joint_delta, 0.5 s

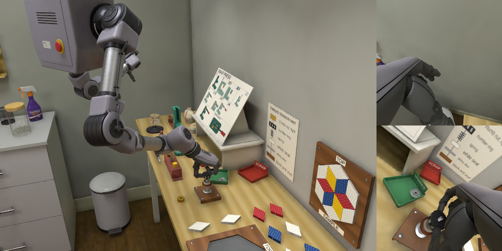R joints -42 18 106 -22 -40 64, 224 -407 91, 0 0 -100, 83 -56 0, 19, tips 16 22 108, 23 68 109, 5 44 72, -11 40 63, -27 38 57. L joints 17 5 91 -35 -87 92, 546 418 301, 38 6 -92, 2 -100 -5, 96, tips 15 12 123, 26 -105 124, 5 -106 125, -16 -106 122, -40 -102 103. Torso joints 678. Camera -637 -1060 779, 70 60 -40, 64 -77 -4

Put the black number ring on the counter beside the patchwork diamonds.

R466535575523451508484t500506499i500494498m500500494r500501495l500500497
